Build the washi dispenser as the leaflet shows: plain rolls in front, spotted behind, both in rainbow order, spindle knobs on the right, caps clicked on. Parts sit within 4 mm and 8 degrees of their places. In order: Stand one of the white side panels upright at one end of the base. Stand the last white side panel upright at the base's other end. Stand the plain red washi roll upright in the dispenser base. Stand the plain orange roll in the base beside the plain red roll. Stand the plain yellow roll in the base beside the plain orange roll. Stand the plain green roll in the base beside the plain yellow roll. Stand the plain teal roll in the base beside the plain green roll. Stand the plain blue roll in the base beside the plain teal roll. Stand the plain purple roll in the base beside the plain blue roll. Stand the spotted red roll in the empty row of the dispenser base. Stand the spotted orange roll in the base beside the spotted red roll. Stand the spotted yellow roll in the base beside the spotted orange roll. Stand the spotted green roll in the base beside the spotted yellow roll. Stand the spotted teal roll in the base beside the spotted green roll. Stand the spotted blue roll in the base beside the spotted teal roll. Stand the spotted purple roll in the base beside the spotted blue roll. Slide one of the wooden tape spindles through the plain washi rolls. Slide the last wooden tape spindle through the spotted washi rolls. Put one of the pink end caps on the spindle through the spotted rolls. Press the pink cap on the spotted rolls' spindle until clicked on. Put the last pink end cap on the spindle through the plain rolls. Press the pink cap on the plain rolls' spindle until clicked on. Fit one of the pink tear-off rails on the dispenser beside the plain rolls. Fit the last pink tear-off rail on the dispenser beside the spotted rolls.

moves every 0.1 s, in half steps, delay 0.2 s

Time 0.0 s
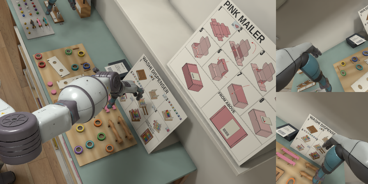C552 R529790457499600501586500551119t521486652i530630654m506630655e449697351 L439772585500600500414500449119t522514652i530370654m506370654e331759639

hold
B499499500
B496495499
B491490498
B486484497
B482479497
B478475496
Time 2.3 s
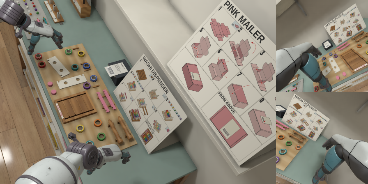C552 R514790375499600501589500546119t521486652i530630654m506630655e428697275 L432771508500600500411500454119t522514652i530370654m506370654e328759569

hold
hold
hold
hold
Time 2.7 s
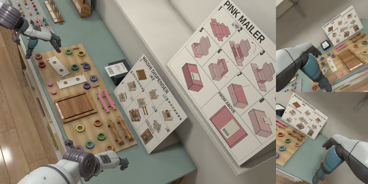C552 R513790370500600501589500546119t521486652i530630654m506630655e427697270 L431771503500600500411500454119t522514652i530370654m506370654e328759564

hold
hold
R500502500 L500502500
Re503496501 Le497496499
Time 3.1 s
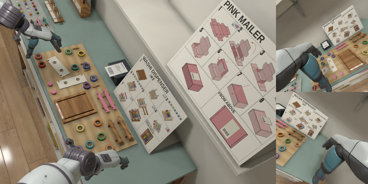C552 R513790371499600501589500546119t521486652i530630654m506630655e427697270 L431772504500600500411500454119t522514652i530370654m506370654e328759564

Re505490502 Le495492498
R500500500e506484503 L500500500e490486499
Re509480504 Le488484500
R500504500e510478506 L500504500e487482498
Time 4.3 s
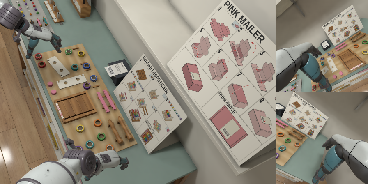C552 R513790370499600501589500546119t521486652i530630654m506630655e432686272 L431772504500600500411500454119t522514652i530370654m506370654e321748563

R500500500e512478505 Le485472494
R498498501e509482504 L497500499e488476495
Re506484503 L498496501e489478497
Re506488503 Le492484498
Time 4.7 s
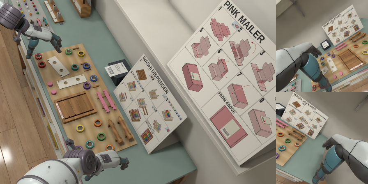C552 R513790370499600501589500546119t521486652i530630654m506630655e435680274 L431772504500600500411500454119t522514652i530370654m506370654e319742562

R503496501 L500496500
hold
R499500498
hold
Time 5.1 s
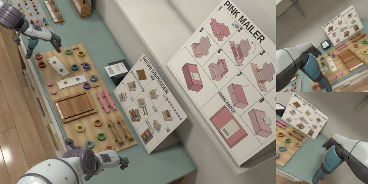C552 R513790371499600501589500546119t521486652i530630654m506630655e436677275 L431772504500600500411500454119t522514652i530370654m506370654e317738561

hold
hold
hold
hold
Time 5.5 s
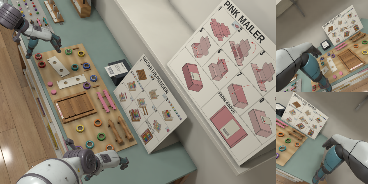C552 R513790370499600501589500546119t521486652i530630654m506630655e436678275 L431772504500600500411500454119t522514652i530370654m506370654e317739561

R503498496
R503496489500502500500
R504494482502504499500
R503492476501506497500
R504492470501506497500e483520469
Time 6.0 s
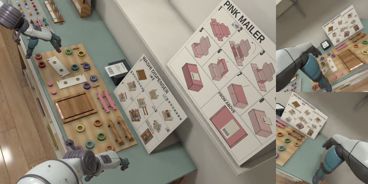C552 R514789369499600501589500545119t521486652i530630654m506630655e436678274 L431772504500600500411500454119t522514652i530370654m506370654e317739561

R504490466499506498500e480526463
R504492461499508498500e475532459
R502498458502510499500e472538458
R502496458502510499500e468542454
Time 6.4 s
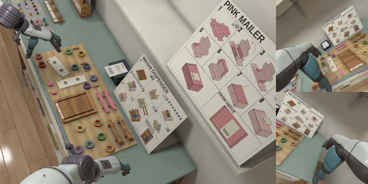C552 R515788363501600501591499541119t521486652i530630654m506630655e432681268 L431772504500600500411500454119t522514652i530370654m506370654e316738561

R498494460502510499500e469548456
R496500463502510499500e469556456
R495504466503510501500e471564459
R492508473504508503500e472572463
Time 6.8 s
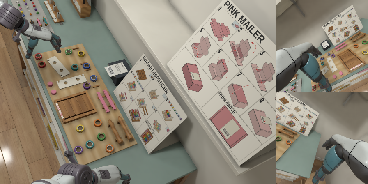C552 R514787354502600503594497534119t521486652i530630654m506630655e425691258 L431772504500600500411500454119t522514652i530370654m506370654e317738561

R490510478504508503500e474580466
R488512486504508503500e477584471
R486516496504506503500e484588479
R486516508505504504500e488592486
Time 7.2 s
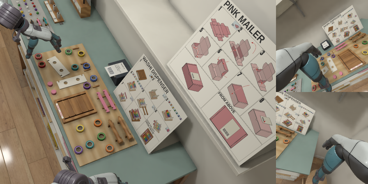C552 R513789350501600506596498528119t521486652i530630654m506630655e419706250 L431772504500600500411500454119t522514652i530370654m506370654e317738561

R486516517505502504500e490598494
R485518527506500503500e497600502
R485512538506498503500e504596511
R482508546507496505500
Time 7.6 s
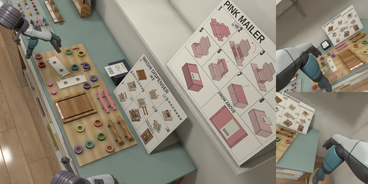C552 R510793352498600510597500526119t521486652i530630654m506630655e417725247 L431772504500600500411500454119t522514652i530370654m506370654e317739561

R482512554506496506500
R485504559505494504500
R486500565505492502500
R485496568505492502500e524578544
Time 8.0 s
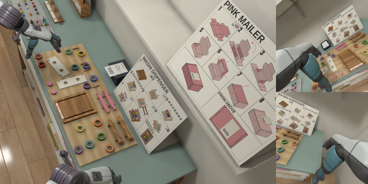C552 R506794362494599514596501528119t521486652i530630654m506630655e418745250 L431772504500600500411500454119t522514652i530370654m506370654e317738561

R481494570504490503500e527576549
R482490567504490503500e528564551
R484488566503490501500e529552548
R485486563503490501500e528546546
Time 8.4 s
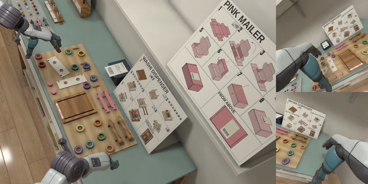C552 R502793377492598517594502535119t521486652i530630654m506630655e423761259 L431772504500600500411500454119t522514652i530370654m506370654e317738561

R485486559503490501500e525540545
R487484551503492501500e522532540
R488484543502494499500e519526535
R488488536502494499500e516522530
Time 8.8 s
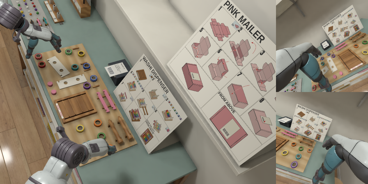C552 R499790390490598518591501542119t521486652i530630654m506630655e429771269 L431772504500600500411500454119t522514652i530370654m506370654e317738561

R490488531502494499500
R494492522
R496494514500498500500
hold
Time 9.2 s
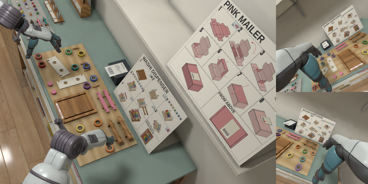C552 R497787397490598518589500545119t521486652i530630654m506630655e433775276 L431772504500600500411500454119t522514652i530370654m506370654e317738561

hold
hold
R500500500
Li498500500m500512500
Li495500500m500542491
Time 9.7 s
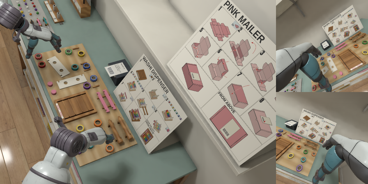C552 R496787398490598518589500546119t521486652i530630654m506630655e434776277 L431772504500600500411500454119t522514652i530370654m506370654e317738561

Li493500499m501567464
Li494500499m502558446
Lm501531455
Lm501509475
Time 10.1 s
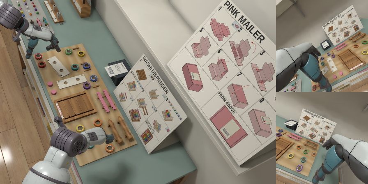C552 R496787398490598518589500546119t521486652i530630654m506630655e434776277 L431772504500600500411500454094t522514652i524371653m507428632e317738561

Lm501501489
Lm501500495
hold
L501502502t500498500i500509502
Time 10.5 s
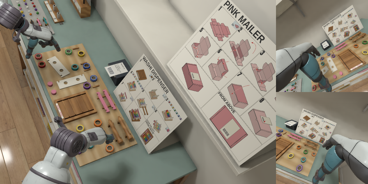C552 R496787398490598518589500546119t521486652i530630654m506630655e434776277 L431772504500600500411500454085t522514652i522371653m508445594e317738561

L500508509494498497500t500495501i500512502
L501520518487496493500t500492501i500514501
L500542541480492488500t500491501i500511500
L501566559476490486500t500490500i500510500
L500586575475488484500t499490500i499510500
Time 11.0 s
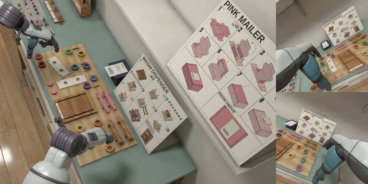C552 R496787398490598518589500546119t521486652i530630654m506630655e434776277 L432774505502600496412500453074t522509653i522383655m509445593e313739561

L502594581476490486500t500489500i500507500
L502596581478492485500t500489500i500506500e427506492
L503596580481492486500t500489500i500505500
L503598580481490486500t500496500i500506500m500500499
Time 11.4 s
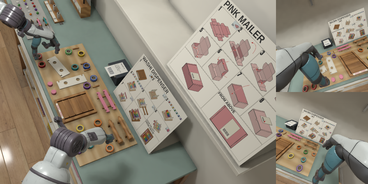C552 R496787398490598518589500546119t521486652i530630654m506630655e434776277 L432789519512597480415500447055t521496653i521396654m509445593e296743561

L503602580481490486500t501482499i502521498m500500497
L502602579481490483500t500499500i500501500m499500500
L500602575481490483500t499500500i500497500m500500501
L500596566479490482500t500504500i499490501e490522494
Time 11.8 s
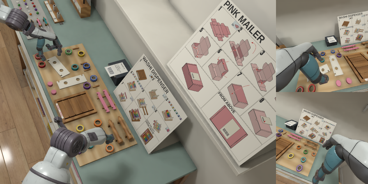C552 R496787398490598518589500546119t521486652i530630654m506630655e434776277 L434809534523592467419499442038t522484653i522406654m509445592e287745559

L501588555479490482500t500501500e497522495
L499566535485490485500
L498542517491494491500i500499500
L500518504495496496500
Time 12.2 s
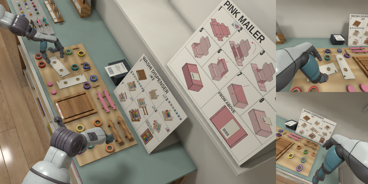C552 R496787398490598518589500546119t521486652i530630654m506630655e434776277 L435828548536582456423500437039t522483653i522402655m509445593e285750558

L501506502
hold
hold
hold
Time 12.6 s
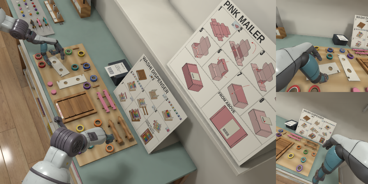C552 R496787398490598518589500546119t521486652i530630654m506630655e434776277 L435833550541579454425500434040t522484653i522401655m509445593e285752557

L502508499
L503516498499500498500
L504526500
L501530502
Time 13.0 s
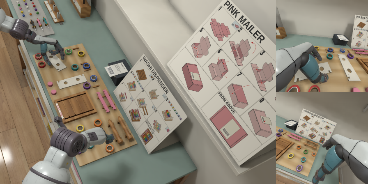C552 R496787398490598518589500546119t521486652i530630654m506630655e434776277 L435834550541579454425500434040t522484653i522401655m509445593e285753557

L501526502
L500516500
hold
hold
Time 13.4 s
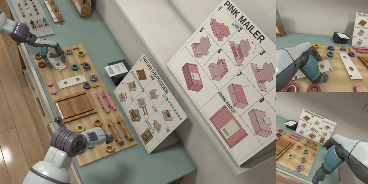C552 R496787398490598518589500546119t521486652i530630654m506630655e434776277 L435839550541578453425500434040t522484653i522401655m509445593e286756557

hold
Lt499500500
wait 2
L500494500i499501500
L500484500
L501470502
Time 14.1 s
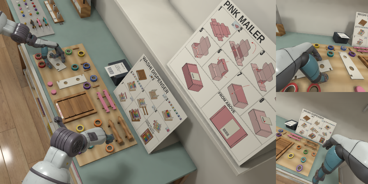C552 R496787398490598518589500546119t521486652i530630654m506630655e434776277 L435840550541578453425500434040t522483653i522400655m509445593e286756557

L501464502500502500500
L502472503i500499500
L500488504500502500500
L499498503500502500500
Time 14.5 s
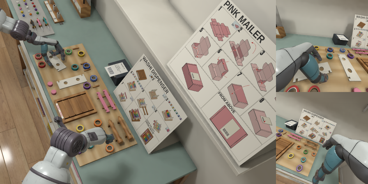C552 R496787398490598518589500546119t521486652i530630654m506630655e434776277 L436834550541578453424500435040t521483653i521401655m509445593e285754557

hold
hold
hold
hold
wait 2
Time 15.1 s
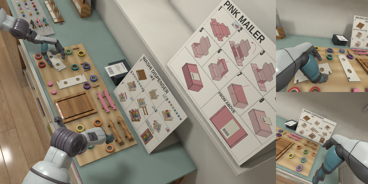C552 R496787398490598518589500546119t521486652i530630654m506630655e434776277 L436833551540578453424500435040t521483653i521401655m509445593e285753557

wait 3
L494494510
L487490521500498500500
L475490537500496500500
L467496543500496500500
L471504539500496500500
L484510520
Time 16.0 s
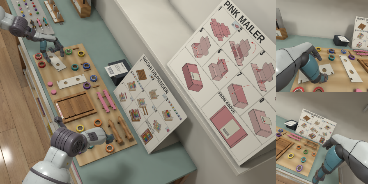C552 R496787398490598518589500546119t521486652i530630654m506630655e434776277 L433832555541578453425500434040t521483653i521401655m509445593e283750558

L494510506500498500500
L499504503
hold
hold
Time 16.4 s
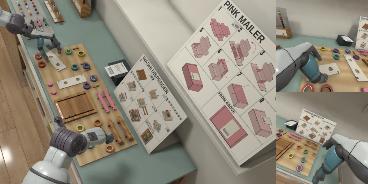C552 R496787398490598518589500546119t521486652i530630654m506630655e434776277 L429833560542578454426500433040t521483653i521401655m509445593e280749557

hold
L500508500
L500518500
L500528500499500503500e510504501
L498532501
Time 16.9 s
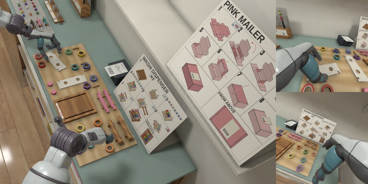C552 R496787398490598518589500546119t521486652i530630654m506630655e434776277 L429833560542578455426501433040t521483653i521401655m509445593e281749557

L501524502
L500518500
hold
hold
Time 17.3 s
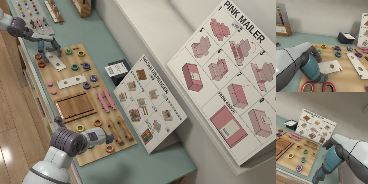C552 R496787398490598518589501546119t521486652i530630654m506630655e434776277 L429839560541579454426499433040t521483653i521401655m509445593e283750557

hold
Li500501500
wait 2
Rt500503501i500497501m500497500 Lt500497500i500504500
Rt500506501i500493501m500493500 Lt500495500i500505500
Rt500510501i500490501m500490500
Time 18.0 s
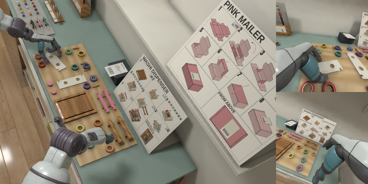C552 R496787398490598518589500546119t521486652i530630654m506630655e434776277 L429840560542579454426500433040t521483653i521401655m509445593e283751557

Rt500511501i500490500m500489500 Lt500496500i500505500
Rt500510500i500491500m500489500 Lt500496500i501505500
Rt500510500i500490500m500489500 Li501505500
Rt500510500i500490500m500489500 Lt499496500i500505500
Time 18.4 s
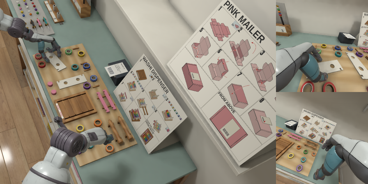C552 R496787398490598518589500546099t522498654i530617655m506618654e434776277 L429840560542579454426500433034t522479653i521404655m509445593e283751557

Rt500511500i500490500m500489500 Lt499496500i500505500
Rt500510500i500490500m500489500 Lt499496500i500506500
Rt500509500i500489500m500489500 Lt500495500i500501500
Rt500509500i500489500m500489500 Lt500495499i501505499m500500499
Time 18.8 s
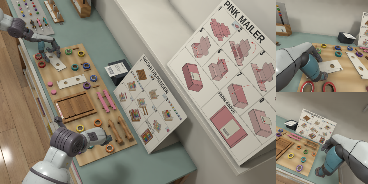C552 R496787398490598518589500546073t522511654i530604655m506604654e434776277 L429840560541579454426500433029t522477654i522409655m509445593e283751557

Rt500509500i500495500m500495500 Lt500494499i501506499m500500497
Rt500508500i500495500m500495500 Lt500494499i501508499
Rt500500499i500496500m500498500 Lt499494499m500500497
Rt500507498i500490498m500494499 Lt499494499i500506499m500500497
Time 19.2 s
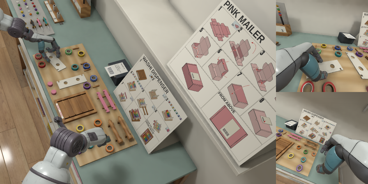C552 R496787398490598518589500546051t522522654i530594655m506593654e434776277 L429840560541579454426500433024t522473653i523413654m509445591e283751557

Rt500501500i500499500m500499500 Lt499493499i500506499m500500497
Rt500505500i500497500m500499500 Lt499494499i500507499m500500497
Rt500499501i500504501m500502501 Lt500493499i501508499
Rm500501500 Lt500492498i501509498m500500498
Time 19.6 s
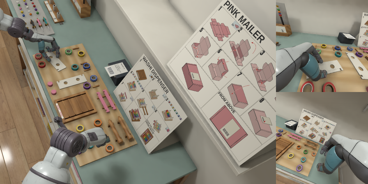C552 R496787398490598518589500546041t522526653i530588654m506589654e434776277 L429839560542579454426500433019t523469653i523416654m509445587e283751557

L498504501t499491498i501509498
L498498501t499490498i501510497m500500498
L497490499
L501476497t500488498i502512497m500500498
L504458495498500505500t501487497i502513497m500500498
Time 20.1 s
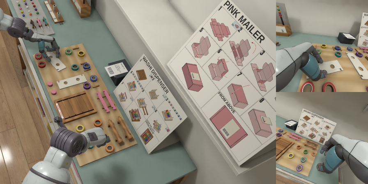C552 R496787398490598518589500546043t521526653i530590655m506590654e434776277 L429839560542579454426500433018t522470653i523416654m509445585e283751557

R498502505503498496500 L515444482493500513500t501492498i501507498m500500497
R495504516504496491500 L532436464489502522500t501491498i501509498m500500497
R486508537505494484500 L549438441484502529500m500499497
R478512567508490477500 L565444419482502533500t501489498i501511498e581504510
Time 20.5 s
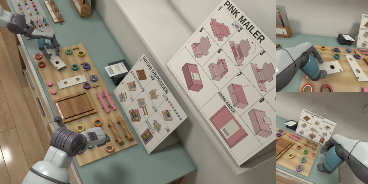C552 R496787399491598519589499546044t521526653i530590655m506590654e434776277 L430832559538579453427495432018t521470653i523416654m509445582e282748558

R472518593511490475500 L572456407482502530500t501486497i502513497e598510508
R469518609511490475500 L576464401483500528500t501484496i502516496m500500499
R467518614512490477500 L575470399482500526500t502482496i503518495
R465518615511490478500 L576470398481500524500t502479495i503520494
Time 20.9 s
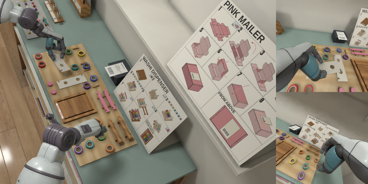C552 R493789411504597524585484551044t521526653i530590655m506590654e433784283 L441820543521579443429472435019t521470653i523416654m509444579e297749560

R466520612512492480500 L576474398480500522500e614514487
R467520614513492482500 L575476397482498521500e616508482
R466520612513490479500 L575480397480496522500e614510475
R467520610516488475500 L574482398476496522500t502482495i503517495e612516468
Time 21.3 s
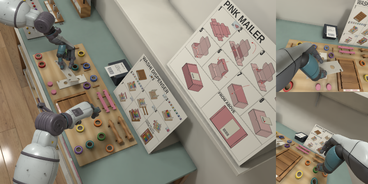C552 R486792435517593532577468554044t521526653i530590655m506590654e433798300 L456814521508573432436452440018t521469653i523417655m509444579e319753558

R467520601517488477500 L567488406471496525500t502481495i503519494e608518463
R469514588516488480500 L560486419468494525500t502480495i503520494e595518461
R474510565512492484500 L545494441470494521500t502482496i502518495e570518466
R482504542509496491500 L526498465478496514500t502479495i502520494
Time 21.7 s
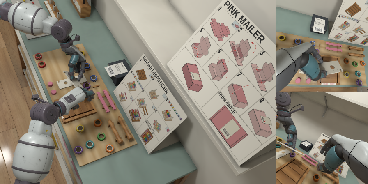C552 R480796458528586543567451556044t521526653i530590655m506590654e429810316 L470810500499561421447432449018t521469653i524417655m509444579e343756552

R488502523 L510498485486496508500
Lt501486496i501514496
L500500500t501493498i501507498
hold
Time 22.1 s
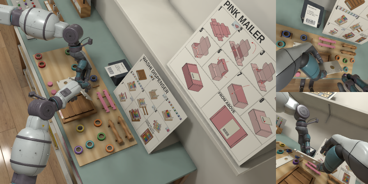C552 R476796469532581549561443555044t521526653i530590655m506590654e425815323 L477808491495546411458419460018t521469653i523417654m509444579e353759547

hold
hold
hold
hold
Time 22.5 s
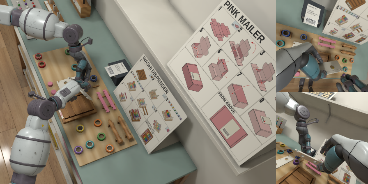C552 R476796469532581549561443555044t521526653i530590655m506590654e425815323 L477808491495546411458418460019t521470653i523416654m509444579e353759547

hold
R501508511501498497500t500504500i500495500m500497500
R503518521t500505500i500494500m500495500
R508532530501498497500t500505500i500494500 L500500500
R511538533501500497500t500504500i500494500m500495500
R512536525t500504500i500494500m500495500
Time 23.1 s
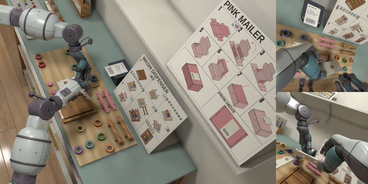C552 R476798471533581549560442555038t522529653i530586655m506588654e425816324 L477808491495546411458419460019t521470653i523416654m509444579e353759547

R509526516502500499500t500504500i500494500m500495500
R506512506t500504500i500493500m500495500
Rt500504500i500493500m500495500
Rt500505500i500493500m500495500
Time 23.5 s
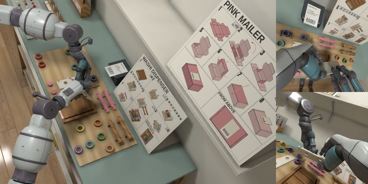C552 R478805477534580550559441555026t522534653i530579655m506582654e422819328 L477808491495546411458418460019t521470653i523416654m509444579e353759547

Rt499505500i500493499m500495500
Rt499505500i500493499m500495500
Rt500505500i500494500m500495500
Rt500505500i500496500m500495500
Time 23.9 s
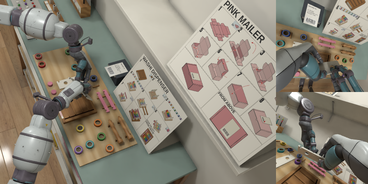C552 R478805477534580550559441555013t522539653i530571655m506575654e422819328 L477808491495546411458419460019t521470653i523416654m509444579e353759547

Rt500501500i500501500m500495500
Ri500501499m500495500
Rt500503499i500498499m500498500
Rt501511497i500491498m500499499
